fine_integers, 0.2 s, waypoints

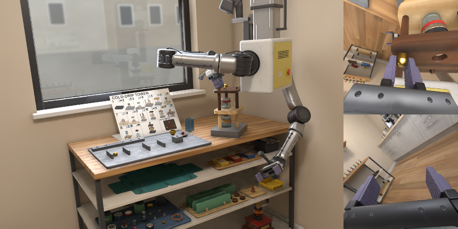R -97 238 682, -7 100 5, 85 8 -52, 94. L 252 82 1100, -40 7 -91, -16 -99 0, 20. Base. Camera -706 1717 1344, 62 -76 -21, -78 -62 -6
-9743,23773,68155,-13438,-8144,-7570,9400,25193,8171,110037,-30294,2380,6418,2042,0,0,0

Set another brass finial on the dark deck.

-9752,23781,68159,-13438,-8142,-7570,9400,25213,8169,109749,-30300,2389,6395,0,-5,1,0
